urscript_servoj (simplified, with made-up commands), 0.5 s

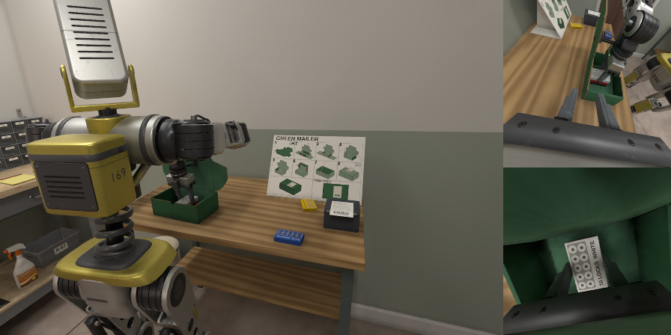R joints 82 7 -106 91 71 -75 101, 419 22 55, 17 -4 -98, -23 -97 0, 54. L joints 81 41 -84 53 138 -89 -94, 529 203 210, -18 -79 -59, -97 22 1, 34. Torso joints 459. Base. Camera -550 -502 519, 93 22 -30, 22 -98 -5
right: servoj([1.4291, 0.1294, -1.8467, 1.5817, 1.2442, -1.3164, 1.7690])
right: rq_move(130)
left: servoj([1.4051, 0.7240, -1.4592, 0.9290, 2.4099, -1.5515, -1.6358])
left: rq_move(176)
set_torso([0.459])
set_base([0.000, 0.000, 0.0000])

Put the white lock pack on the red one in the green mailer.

right: servoj([1.4263, 0.1300, -1.8497, 1.5826, 1.2400, -1.3132, 1.7715])
right: rq_move(83)
set_base([0.000, 0.000, 0.0001])
